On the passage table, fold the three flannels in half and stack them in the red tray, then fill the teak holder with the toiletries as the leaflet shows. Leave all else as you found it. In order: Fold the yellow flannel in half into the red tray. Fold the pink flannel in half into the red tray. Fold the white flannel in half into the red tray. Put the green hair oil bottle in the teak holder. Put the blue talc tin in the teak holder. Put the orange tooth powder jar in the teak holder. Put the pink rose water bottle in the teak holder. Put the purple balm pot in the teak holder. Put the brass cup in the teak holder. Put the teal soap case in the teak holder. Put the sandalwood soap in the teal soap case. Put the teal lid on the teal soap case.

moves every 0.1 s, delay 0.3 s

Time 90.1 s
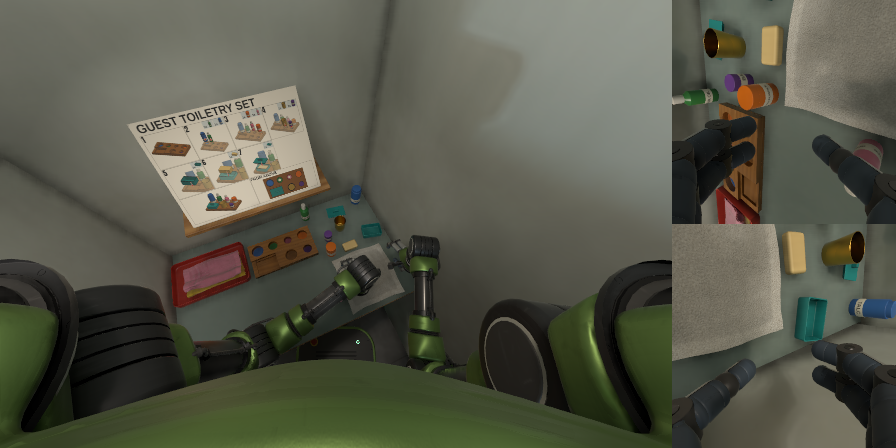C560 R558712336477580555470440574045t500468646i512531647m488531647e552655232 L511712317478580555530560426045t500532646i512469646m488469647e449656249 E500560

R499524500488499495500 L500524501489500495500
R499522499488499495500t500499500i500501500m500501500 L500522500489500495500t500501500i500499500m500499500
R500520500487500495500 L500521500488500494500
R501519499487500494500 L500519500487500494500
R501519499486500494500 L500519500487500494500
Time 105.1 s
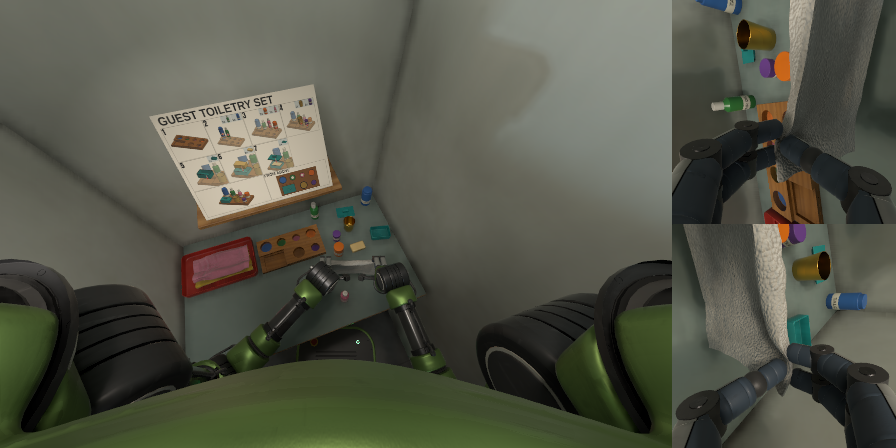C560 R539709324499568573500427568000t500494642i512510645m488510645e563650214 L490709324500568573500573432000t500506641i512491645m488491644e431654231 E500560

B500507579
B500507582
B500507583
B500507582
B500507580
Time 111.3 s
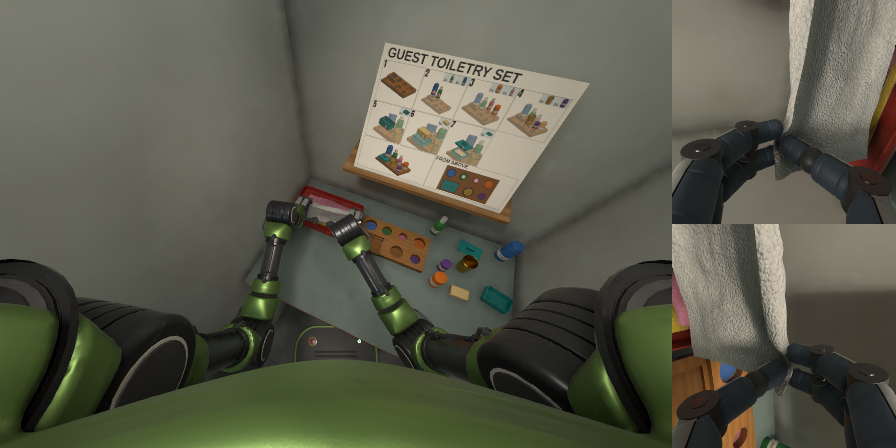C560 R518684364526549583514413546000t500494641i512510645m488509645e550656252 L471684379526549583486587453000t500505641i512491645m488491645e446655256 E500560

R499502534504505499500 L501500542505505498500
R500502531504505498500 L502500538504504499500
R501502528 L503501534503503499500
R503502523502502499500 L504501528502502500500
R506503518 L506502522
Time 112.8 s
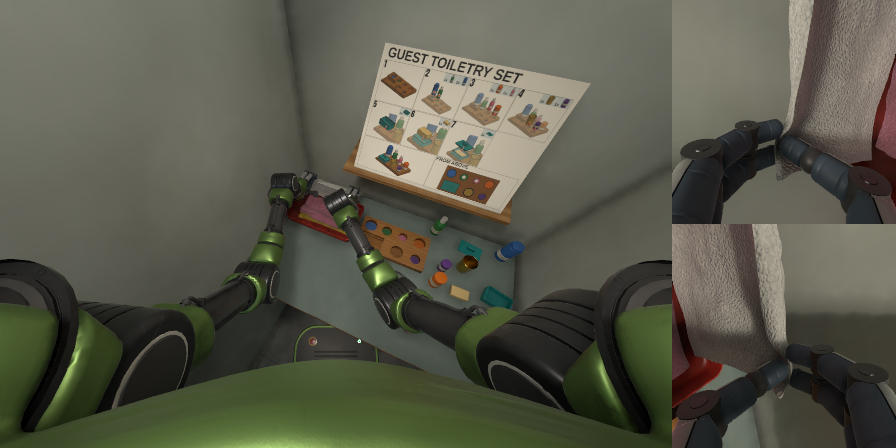C560 R519690393537543582518410539000t500494641i512510645m488509645e539649276 L474690413537543582482590461000t500505641i512491645m488491644e448645288 E500560

hold
hold
hold
hold
R501501498 L501500498
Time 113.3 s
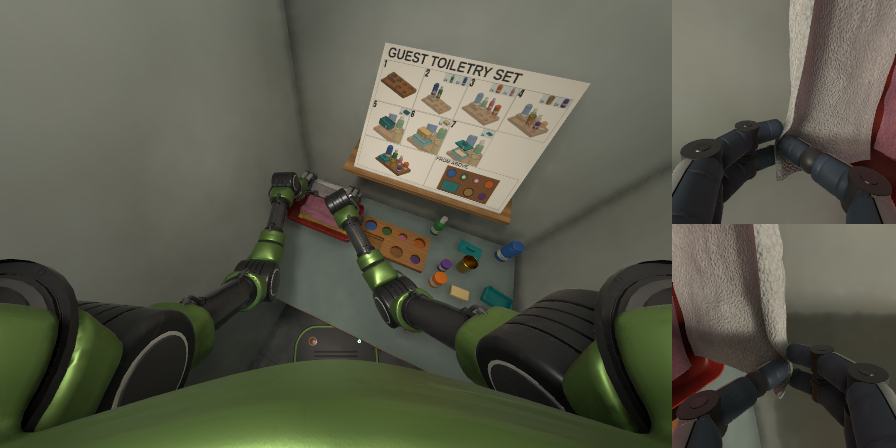C560 R519690393537544582518410540000t500494641i512510645m488509645e539649276 L474690414537544582482590460000t500505641i512491645m488491644e448645289 E500560

R501503497499500501500 L500502497499499501500
R500506495498500501500 L499505495498499501500
R499508493496500502500 L499507494497500502500
R499510492495500502500 L498509493496500502500
R498510491495500502500 L498509492495500502500
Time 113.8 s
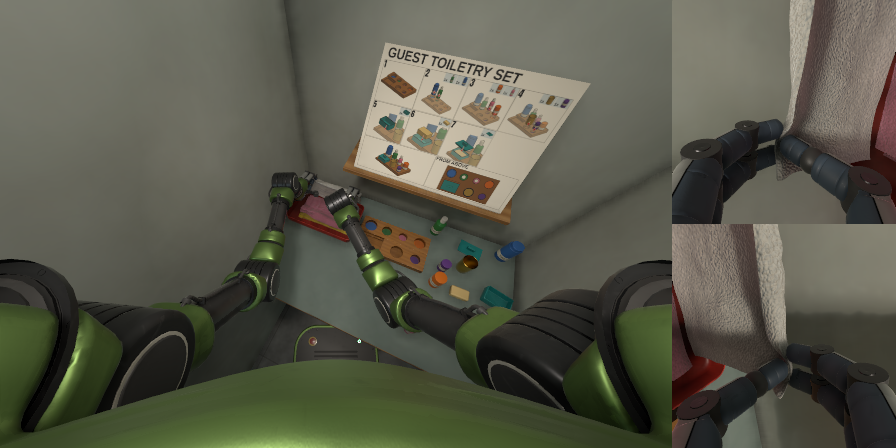C560 R519691393537544582518410540000t500494641i512510645m488509645e539649276 L474691413537544582482590460000t500505641i512491645m488491644e448645289 E500560

R498510491494500502500 L497510491494500502500
R498511490494500503500 L497510491494500503500
R498511490492500503500 L497511490493500504500
R498512489491501504500 L497510490492500504500
R497512489491501504500 L497511489491500504500
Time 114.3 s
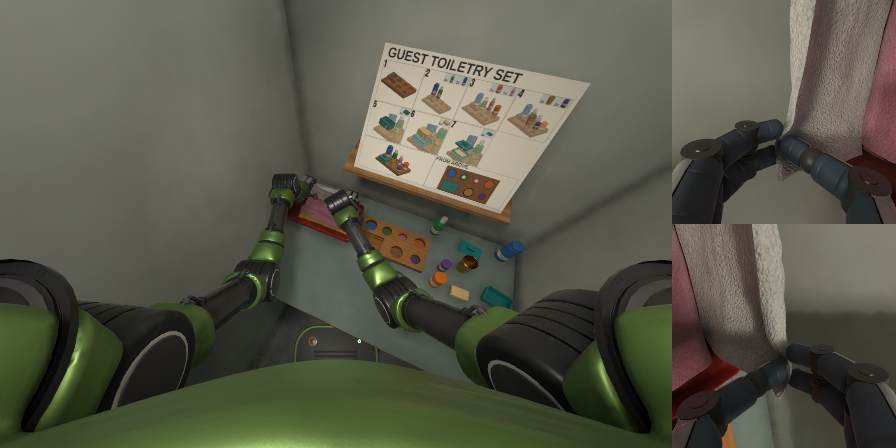C560 R518695391535550579520413546000t500494641i512510645m488509645e539649276 L473695411536550579480587454000t500505641i512491645m488491644e448645289 E500560

R497512488490500504500 L496511489490500505500
R497512488490500504500 L496512488490499505500
R497512488489500505500 L496511488490499505500
R497513488490500505500 L496511488490500505500
R497512488489500505500 L496511489489500505500
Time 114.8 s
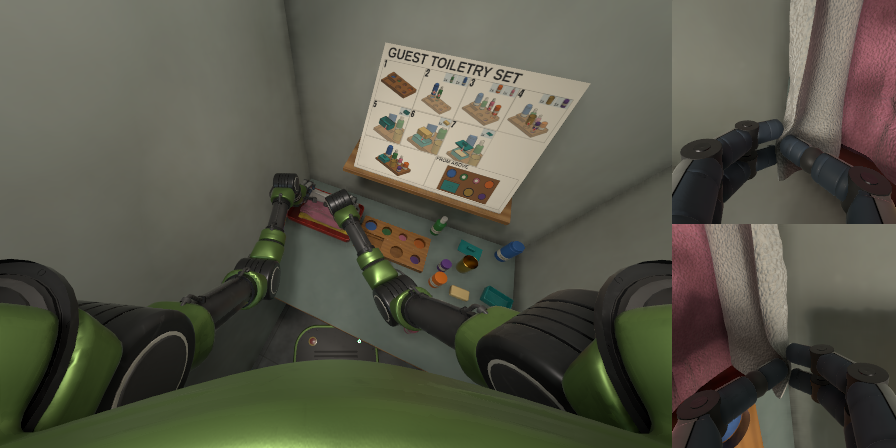C560 R516700386532561572525421556000t500494642i512510645m488509645e539648277 L471700407533561572475579444000t500506641i512491645m488491644e449644290 E500560

R497512487489500505500 L496511488489500505500
R496512487488500505500 L496511488489499505500
R496512487489500505500 L496511488489500505500
R497511488489500505500 L496511489489500505500
R497511488490500504500 L496510489489500505500
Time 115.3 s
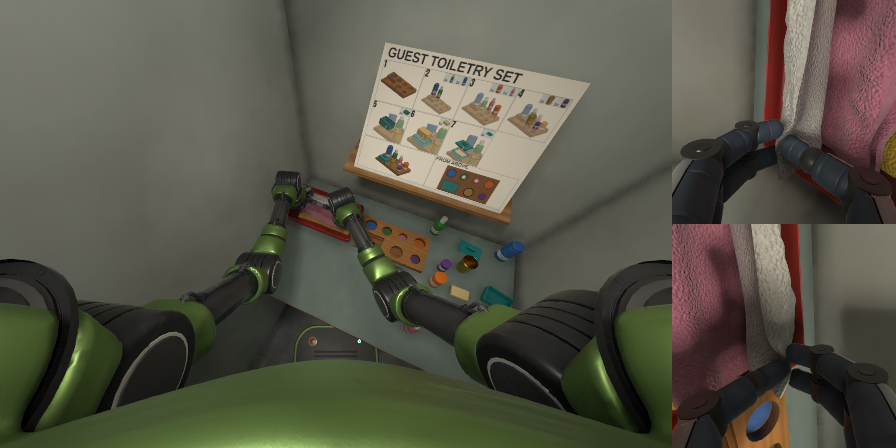C560 R514706382527574562530432567000t500494642i512510645m488509645e539647280 L469706402528574562470568433000t500506641i512491645m488491644e449642294 E500560

R497509489490500504500m500481491 L496509489490499505500
R497508489491500504500 L497507489491499505500
R497506489492500504500 L497506489492500504500
R498507489492500503500 L497505490493500504500
R498506489493500503500t500520488 L497505490493500503500
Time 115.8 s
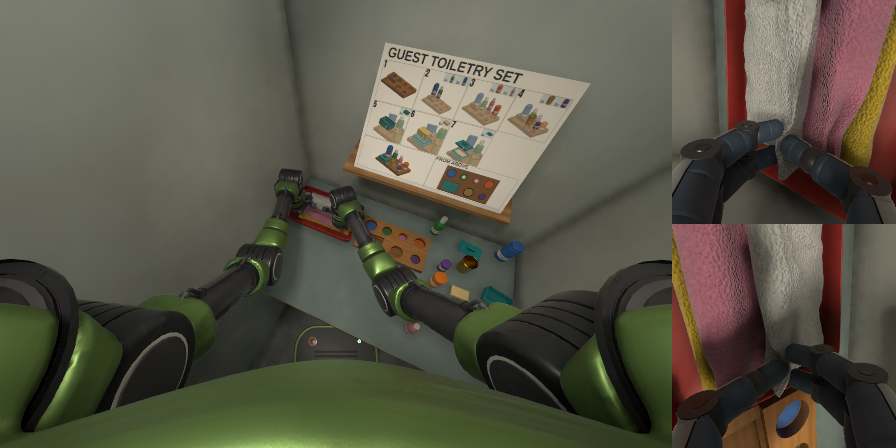C560 R512711377522584550534446577000t500494642i512510645m488509645e538646283 L466711397523584549466554423000t500506641i512491645m488491644e450639298 E500560

R498505491493500503500 L497504490494500503500t500481489
R498505491494500502500 L497504491494500503500m500517492
R499504493495500502500 L498502493
R499503494 L499502495497500502500
R500501496498500501500
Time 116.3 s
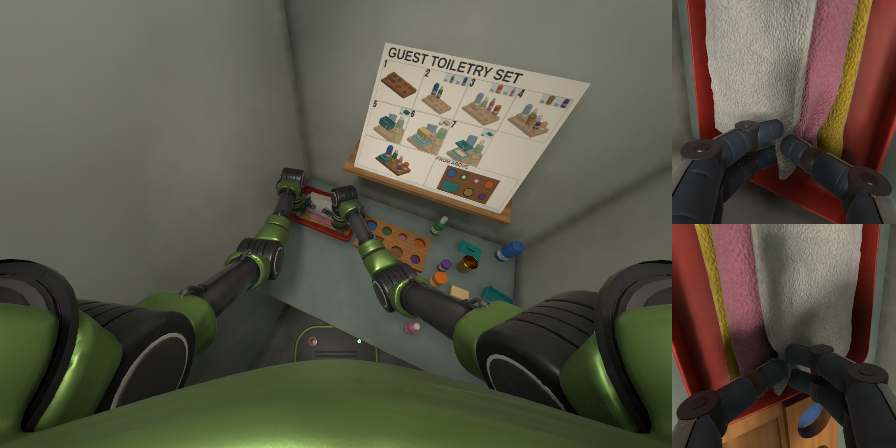C560 R510714373518590540537456582000t500494642i512510645m488509645e538645285 L465714393518590540463544418000t500506641i512491645m488491644e451637301 E500560

R501500497
hold
hold
hold
Rt500517491i500483492m500484492 Lt500484491i500517492m500515493
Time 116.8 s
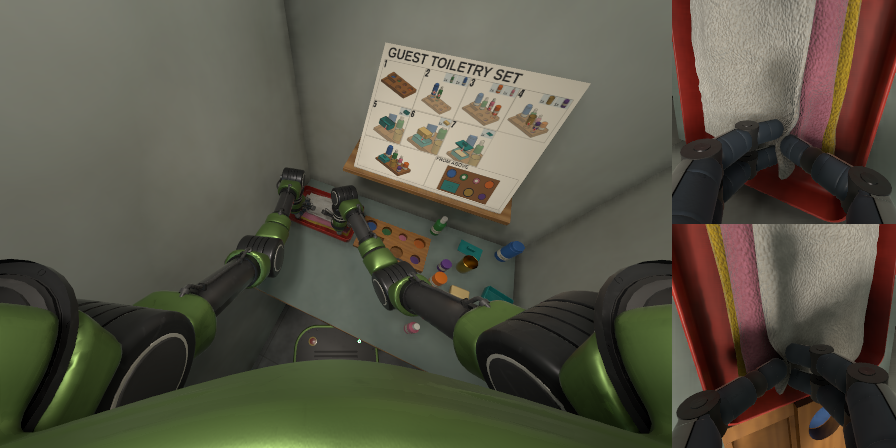C560 R509715371516592536538461584000t500494642i512510645m488509645e538645286 L464715391517592536462540416000t500506641i512491645m488491645e451636302 E500560

Rt500514493i500485494m500487494 Lt500486493i500515493m500513494
Rt500512494i500487495m500488495 Lt500487494i500513494m500512495
Rt500505499i500493498m500494498 Lt500495498i500507497m500506498
Rt500494502i500502500m500503500 Lt500506503i500497501m500497501
Rt500491503i500505501m500505501 Lt500510503i500495501m500495501
Rt500490503i500505501m500505501 Lt500510503i500494501m500494501
Lt500508503m500496501
Rt500496500i500504500m500504500 Lt500508502i500496500m500496500
Rt500498500 L501499498t500507501m500498500
Rm500502500
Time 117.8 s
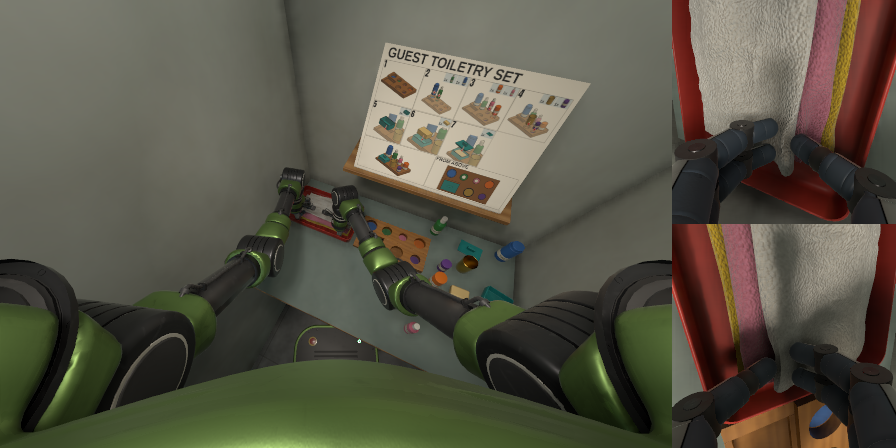C560 R509715371516592536538461584012t500484645i512514647m488514647e538645286 L464715391516592536462540416012t500515645i512486646m488486646e451636302 E500560

hold
Rt500497500i500503500m500503500 Lt500504500i500498500m500497500
R500498499 L500498499t500503500
Rt500498500i500502500m500502500 Lt500502500
hold
Rt500498500i500502500m500502500 Lt500502500i500497500m500497500
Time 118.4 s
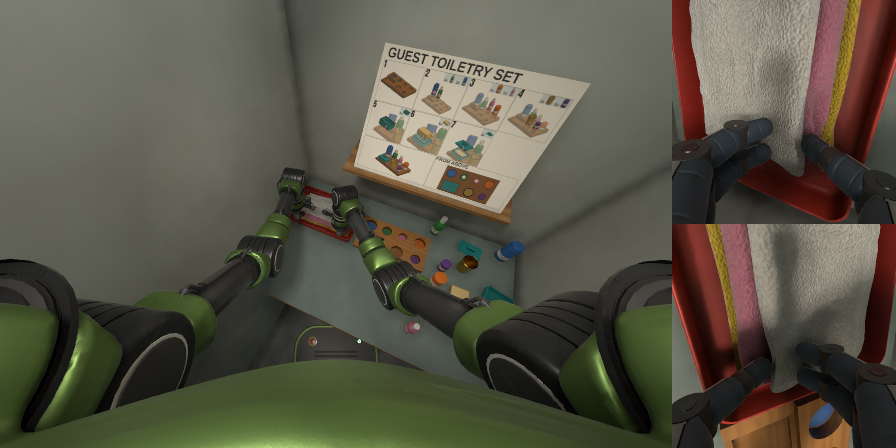C560 R509715371516592536538461584020t500481645i512518647m488518647e538645286 L464715391516592536462539416024t500523646i512482646m488482646e451636302 E500560

Lm500498500
Rt500498500i500502500m500502500
Lt500501500
R500498499t500498500i500502500m500502500 Lt500502500i500498500m500498500
R500497498m500502500 L500498498
R500494497502500499500t500498500i500502500m500502500 L500494497502500499500m500498500
R499490495505500498500 L499489495504500498500i500499500
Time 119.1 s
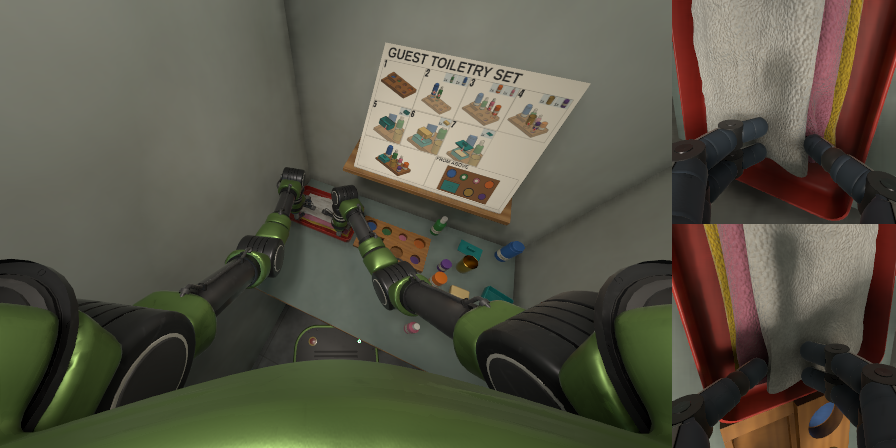C560 R509715371516592536538461584026t500478645i512521647m488521647e538645286 L464715391516592536462539416029t500525646i512479646m488479646e451636302 E500560

R498485493507500497500t500499500m500501500 L497484493506500497500i500499500m500499500
R497481490508500496500 L496480490508500497500t500499500
R496480490508500497500t500498500i500501500m500501500 L496480490508500497500i500499500m500499500
R496482490506501498500m500501500 L496483490507500497500t500499500
R497485490504503502500t500498500i500502500m500502500 L497487490505500498500t500501500i500499500m500499500
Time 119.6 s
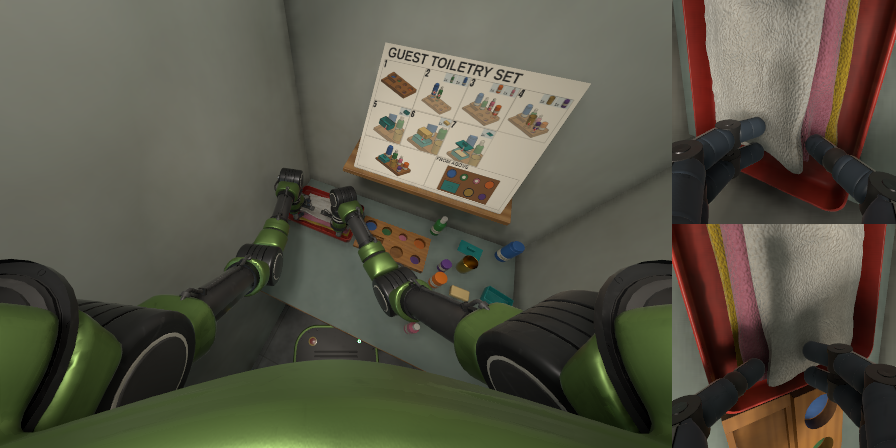C560 R509711369518590540537456582031t500476645i512524647m488523647e539646282 L463711390518590540463544418033t500526646i512477647m488477646e450639297 E500560

R498487490504505505500i500502500m500502500 L498489489504500498500t500501500i500499500m500499500
R500488489505507509500t500498500i500503500m500503500 L499490489503500499500t500502500i500498500m500498500
R501488487506509511500t500498500 L499490487503500499500t500501500
R502488486507511514500t500497500i500503500m500503500 L500490486503500499500t500501500i500498500m500498500
R501489486508513516500 L500492485t500501500
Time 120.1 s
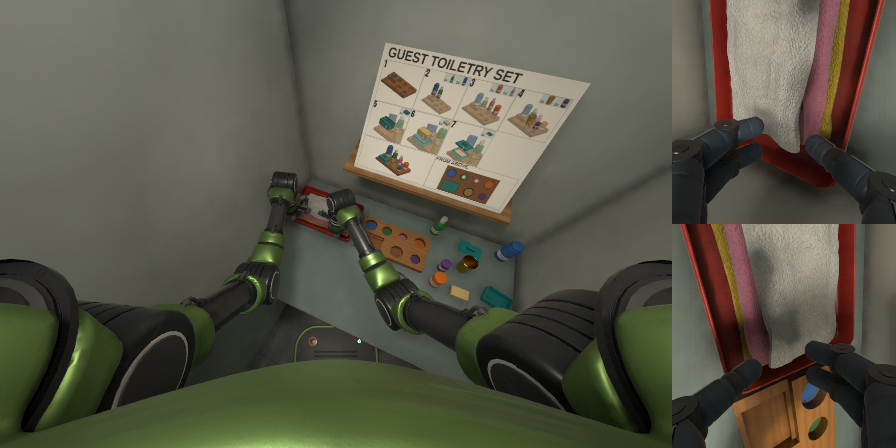C560 R507704366519586547540450576035t500473646i512526647m488525647e540649275 L462705386522585548465553422034t500526646i512475647m488475647e448646287 E500560

R502490486508514517500t500497500i500503500m500503500 L501492487502500499500
R502491486508514517500m500502500 L501493488502500499500t500501500i500499500m500499500
R502491487508513516500t500498500i500502500m500503500 L501494489502500499500t500502500i500498500m500498500
R502492488508512515500m500502500 L501495489502500499500
R503492489508512514500t500498500i500502500m500502500 L501496490t500502500i500498500m500498500
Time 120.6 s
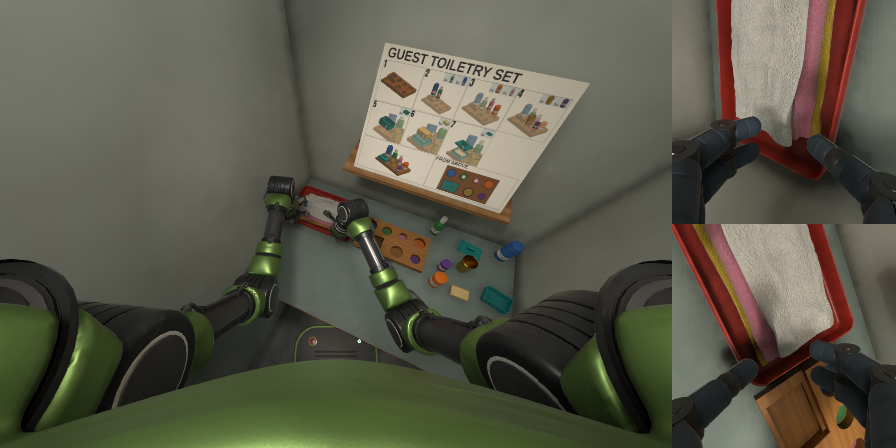C560 R507700361509584554564454562043t500469646i512529647m488529647e546654263 L462701381523583551466556424037t500528646i512473647m488473647e447649280 E500560

R503492490507511514500t500498500i500502500 L501497490
R503492490508511514500t500497500i500503500m500502500 L501496491501500499500t500502500i500498500m500498500
R503492490508512515500m500502500 L501496490
R503493490508512515500t500497500i500503500m500503500 L501497490t500502500i500498500m500498500
R504493490508513515500 L502497490501500500500
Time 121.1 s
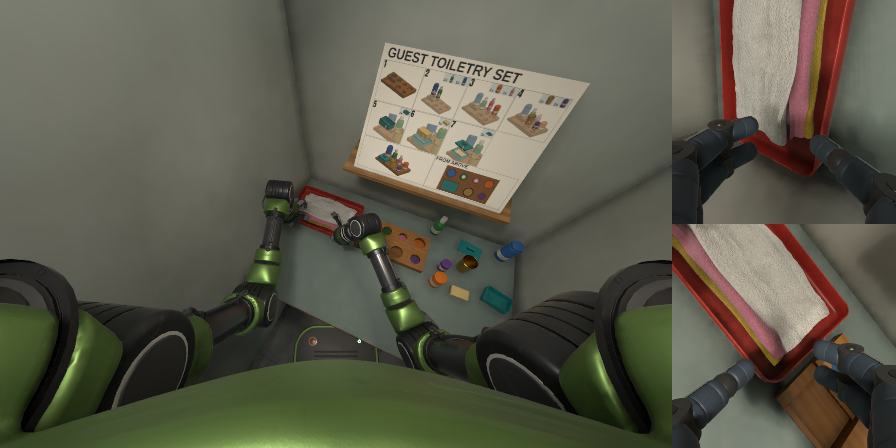C560 R508696356502579562583464543048t500467646i512532647m488532647e552656250 L462699377524582553466558426042t500530646i512471647m488471647e447651275 E500560

R504493490508512515500t500497500i500503500m500503500 L502497491502500500500t500502500i500498500m500498500
R504494490508512515500t500498500 L502497491
R504494491507511514500t500498500i500503500m500503500 L501497492t500502500i500498500m500498500
R503495492507511513500 L501497493
R503495493506509511500t500498500i500503500m500503500 L501498494t500502500i500498500m500498500
